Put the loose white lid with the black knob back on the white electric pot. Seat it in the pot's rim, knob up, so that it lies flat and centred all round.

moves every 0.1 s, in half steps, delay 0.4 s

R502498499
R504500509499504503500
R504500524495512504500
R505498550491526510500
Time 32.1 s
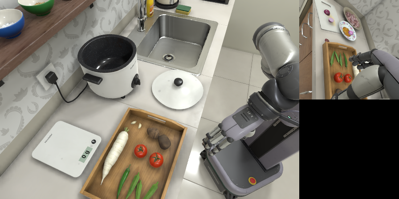C553 R549610300500600500407500462081t513490603i518589604m503590605r489590602e595588378

R507500579485540517500
R508500605482552520500
R511502621479558524500
R511504627478562524500e535474607
R512506629476566527500e518494603
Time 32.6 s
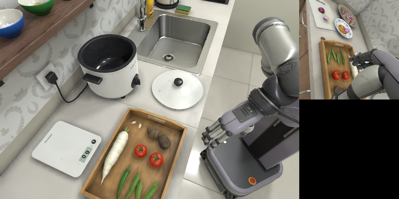C553 R549610305497600497405496470081t513490603i518589604m503590605r489590602e595587382

R512510629476566527500e496514597
R509512628476566527500e493520587
R509514628476566527500e501516577
R509516626476568527500
R509522626476568527500
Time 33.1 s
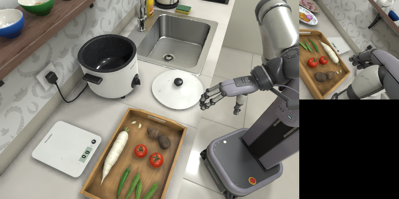C553 R551611329476596488403478513081t513490603i518589604m503590605r489590602e601580403

R508526624478568526500t500501500i500499500m500499500r500499500
R505534623478568524500t500503501i500498501r500498500
R504540620478568524500t500510503i500495502m500497501r500496500
R502550616478568524500t500505501i500496501m500499500r500497500
R500560610478568526500t500501500i500499500r500499500
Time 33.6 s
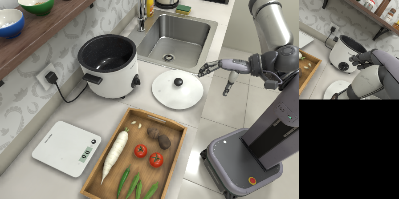C553 R552614355453587488426468559081t513490603i518589604m503590605r489590602e603583420

R496572601478568526500t500499500r500498500
R493586589478568526500t500507501i500499500m500498500r500496500
R490594571481554521500t500502500i500501499m500496500e477514497
R489596552488534513500i500501499m500495500r500497500e483506490
R490582534t500499499i500503498m500495500r500497500e487504490
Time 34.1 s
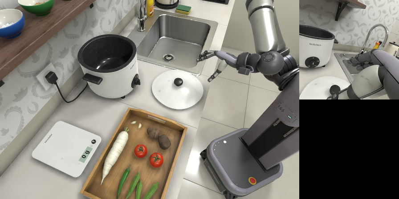C553 R552625382434575504472471592078t512495605i518582606m503588605r490586602e604588430

R494562518499506503500i500503498m500495500r500498500e485506491
R497538508i500503498m500497500
R498520501i500504498
Rt500504501i500506499m500499500
Rt500513501i500501500m500497500
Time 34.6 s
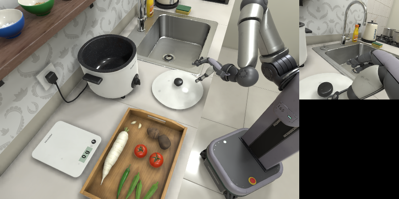C553 R550641393429569514498478597070t513498605i517579607m503582605r490581602e600590429

Rt500499500i500503499m500499500
Ri500500499m500501500
Rt500493499i500501499
Rm500501500
hold
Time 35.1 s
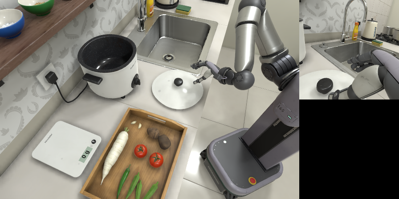C553 R550645394429569515499478597063t513505606i517582606m503579605r490581602e599591429

Ri501505499
R501498497t500510501i500502500m500497500
Rt501520501i500496501m500494500
Rt501525499i500490502m500492500
Rt500492499i500503499m500502500
Ri500506498m500505500
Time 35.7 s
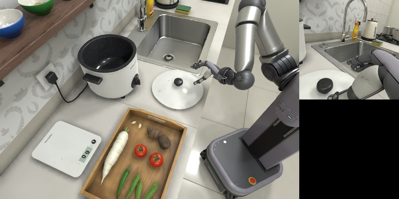C553 R550645394429569515499478597068t513500605i518582607m503580605r490581602e599591429

hold
Ri500505498
R499500498
R494510502
R486522508t500505501i500505499m500499500
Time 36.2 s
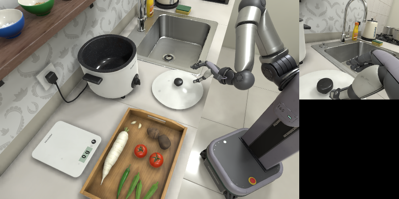C553 R550645394429569515499478597063t513503605i517579607m503578605r490581602e599591428

R472538516t500514501i500501500m500496500
R461550520500498500500t500501500i500504499m500499500r500498500
R454556519i500501499
R452554515t500495499i500496499m500499500r500497500
R455548512t500502500i500502500m500498500
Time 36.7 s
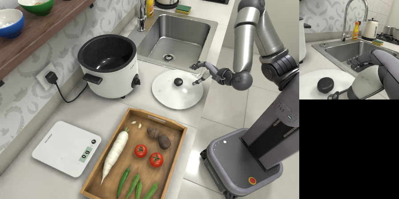C553 R548647395429569515499477597067t513501605i517581607m503579605r490581602e598591428

R460540508t500513500i500499500m500495500
R472530505t500502500i501500499m500498500r500497500
R481520501t500504499i500493499m500494500r500493500
R489510500t500508499i500492499m500488500r500488500
R494504500t500509500i500491500m500488500r500488500
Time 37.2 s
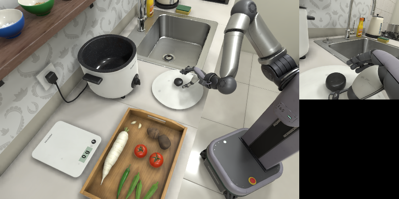C553 R539658398429569514498477597063t513503605i517581606m503577605r490578602e593596428

R498502501t500511500i500489500m500488500r500488500
Rt500497500i500489500m500499500r500493500
Ri500489499r500495500
Rt500507499i500498500m500496499r500499500
Rt501523495i500493498m500492498
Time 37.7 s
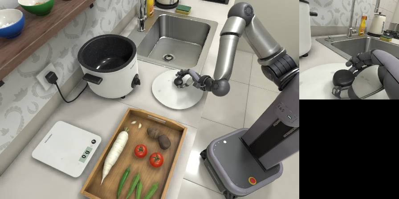C553 R535661399429569514498477597042t513513605i517571606m503565606r490565602e590598427

Rt503535490i499487497m500489497
Rt501525494i499490498m500492498
Rt501522494
Rt501525493i499487498m501490497
Rt501522494i500489498
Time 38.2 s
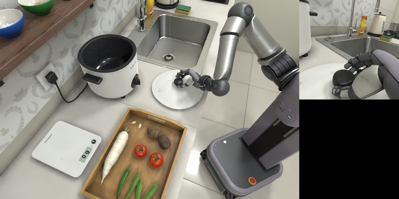C553 R535661399429569514498478597038t513515604i518565605m503564606r490560602e590598427

R501496497m501491497
R501486497t501521495e499490503
R501470497e499474503
R502452499t502523494i499489498m501489497e501456502
R502436499t503525493m501486496r500499500e503444503
R504424498t503528491i499491499m501485496r500495499e509438505
R504428498t504530490i499490498m501485495e506440504
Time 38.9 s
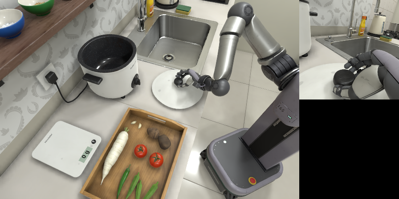C553 R535660399429569514498477597035t512516604i518562605m503565606r490560602e590596427

R504434498t504532489i499487497m501481495r500495499e503442503
R503440497i499486497e500444500
R503442497e500444500
R503442497e500444500
R504440498e503444501
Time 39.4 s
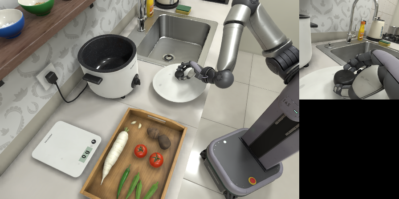C553 R535648399429569514498478597034t513517604i518561605m503565606r489559602e591587428

R502440499e503444501
R502442499e503446501
R502444499t502533488m502482494r501496499e501448502
R504444498e501448502
R504448498e498448501
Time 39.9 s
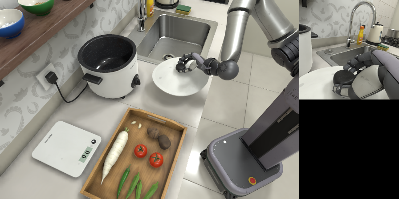C553 R535637399429569514498478597034t514516604i518560605m502564607r489558602e591576428

R504456498e494450496
R504470498e492466497
Re495482498
hold
hold
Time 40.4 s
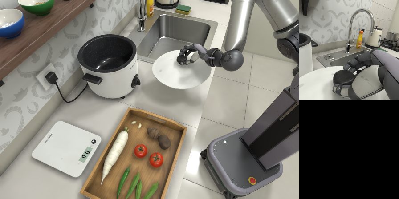C553 R535626399429569514498478597034t514516605i518560605m503564607r490557602e591565428

R503492497
R503480497t501533488i498488496m501482493
R499464498500498500500
R490440502501492502500
R474422506502486504500
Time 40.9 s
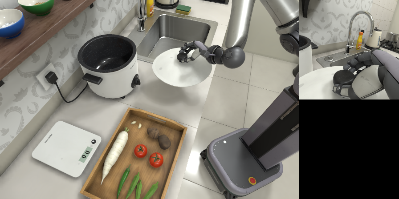C553 R535624399429569514498477597034t514516605i518560605m503564607r490557602e590560427

R446416511502480506500
R418420516502476506500
R393440518504474505500
R379460522504474505500
R371480523504472505500
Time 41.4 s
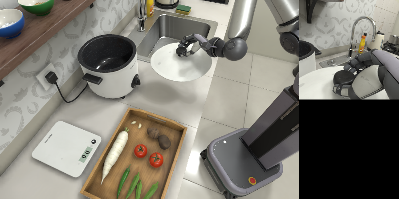C553 R532615400428568511493477597034t513516605i518560605m502564606r490557602e594558430

R369492524502472506500
R367500524502472506500
R370504525502474506500
R374506524502474506500
R379506522502476506500t500533488i499488497m502482493
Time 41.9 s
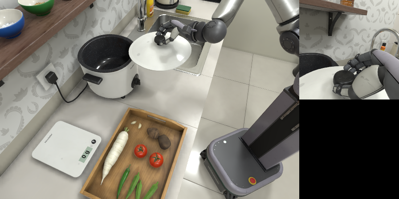C553 R509606404425566499477475594034t513516605i518560605m502564606r490557602e596560435

R395504517502482506500
R413502514502488504500
R438500508
R458498504
R478498500
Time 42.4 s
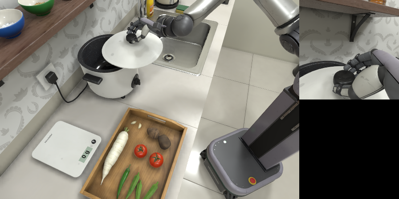C553 R480608410424564485460473587034t513516605i518560605m502564606r490557602e587567430

R491496499
hold
hold
hold
hold
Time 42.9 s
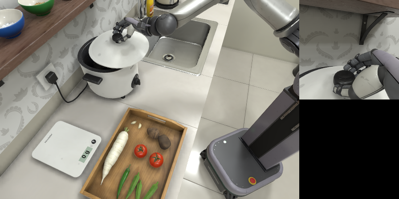C553 R471609411424563484458472586034t513516605i518560605m502564606r490557602e582570426

hold
R506494500
hold
R506492500
R506492500
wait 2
R492498501
R477500503498498501500
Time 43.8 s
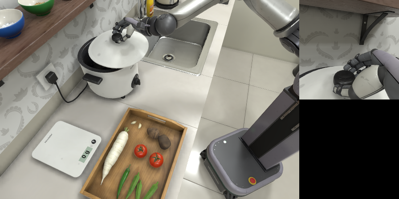C553 R471609411424563484458472586034t513516605i518560605m502564606r490557602e582570426

R459504506m502481492
R448504506498496501500
R448504506
R455504506499496503500
R468504502
R482506503
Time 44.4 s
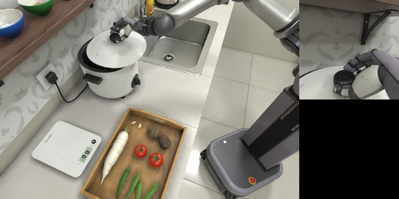C553 R467609412424563483458473586034t513516605i518560605m503564606r490557602e580572424

R494506500
R500508500
R504508498
R506510498
R506510498
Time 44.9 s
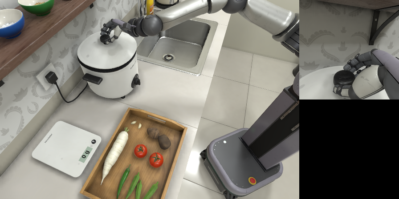C553 R458611413424562481456473586034t512516605i518560605m503564606r490557602e575578417

R504508500
R504504500
hold
hold
hold
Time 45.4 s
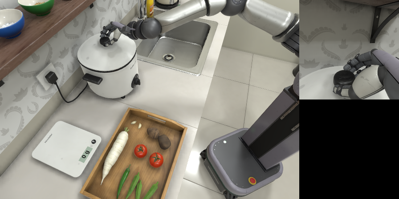C553 R457614413424562481456473586034t512516605i518560605m503564606r490557602e574580417

Rt500517496i499494499m501490497r500498500
Rt499500500i500499500m500499500r500499500
Rt500498500i500502500m500501500r500502500
Rt500498500i500503500m500503500r500503500
Rt500497500i500505500m500504500r500505500
R504496498t500492499i500509500m500507499r500511500
R509492501t500486499i500519500m500514499r500516500
R519484503t500484499i500519500m500516499r500515501
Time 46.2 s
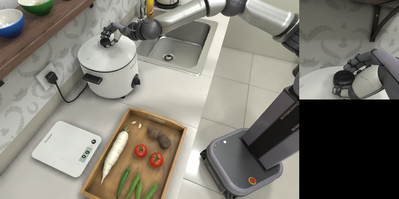C553 R458615413424562481456473586039t513513605i518562605m503566606r489559602e574580417

R535472507t500488500i500512500m501510500r500514500
R551464507t500494500r500509500
R569454500r500506499
R583448487e554454564
R597444469
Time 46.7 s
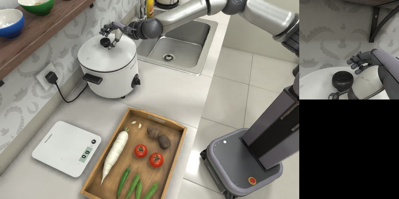C553 R460613414424562481456473586073t513497604i518583605m503583605r489578603e575578419

R607444454
R606446448
R598452449
R578462459
R555474471
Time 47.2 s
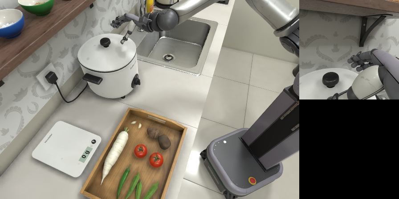C553 R474605412424562481456473586075t513495604i518583605m504583606r489584602e584570428

R532486483
hold
hold
hold
hold
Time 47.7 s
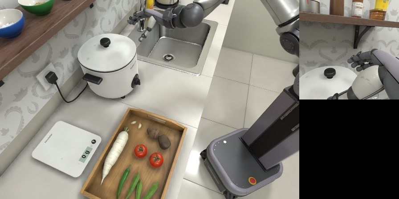C553 R490597403424562481456473586075t513495604i518583605m504583606r489584602e593563435

hold
hold
R499498498
hold
hold
R501500497
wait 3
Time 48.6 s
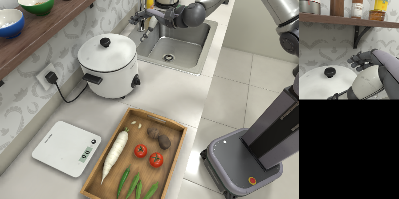C553 R491596403424562481456473586075t513495604i518583605m504583606r489584602e594563435

hold
hold
hold
hold
hold
hold
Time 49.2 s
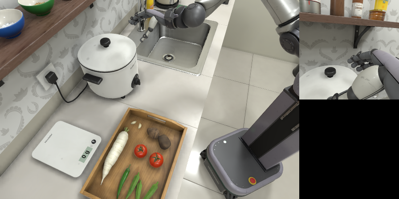C553 R491597403424562481456473586075t513495604i518583605m504583606r489584602e594563435

hold
hold
hold
hold
hold
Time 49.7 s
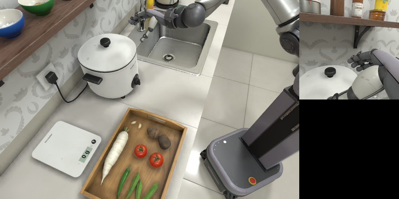C553 R491597403424562481456473586075t513495604i518583605m504583606r489584602e594563435

done
